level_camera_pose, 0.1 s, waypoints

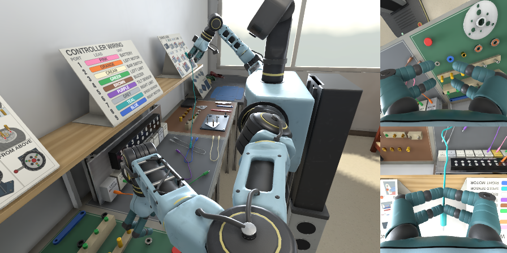R 1 176 1134, -53 83 16, -29 0 -96, 0, tips 19 -5 107, 19 5 107, -19 7 109, -19 -7 109. L -121 489 390, 0 100 0, -64 0 -77, 26, tips 19 21 109, 19 -21 109, -19 -21 109, -19 21 109. Base. Camera 660, -2 44 90, 100 4 0
R500544534447583516471500404000t500500500i500500500m500500500r500500500 L470622347500600500436500423026t500500500i500500500m500500500r500500500 B500500500

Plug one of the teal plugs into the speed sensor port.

R500542533447584516472500404000t500507494i500488490m500486487r500515487 L470622347500600500436500423027i500500499
